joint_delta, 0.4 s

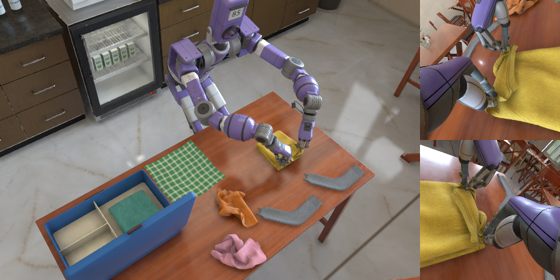R joints 115 22 -67 54 83 -64 -23, 714 -90 60, 1 0 -100, 67 75 0, 0, tips 14 42 124, 22 55 126, 4 58 124, -12 52 121. L joints 115 21 -68 57 81 -63 -17, 704 53 59, 0 0 -100, -66 75 0, 0, tips 15 -38 125, 21 -52 126, 4 -52 125, -13 -47 121. Torso joints 263. Base. Camera 1343 -1045 1486, -49 41 -77, 61 79 3

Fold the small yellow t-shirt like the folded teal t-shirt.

R490492484476508526489500t502515494i499490496m500497499r500500500 L484491500479495520486500t502482494i499512495m500504498r500500500
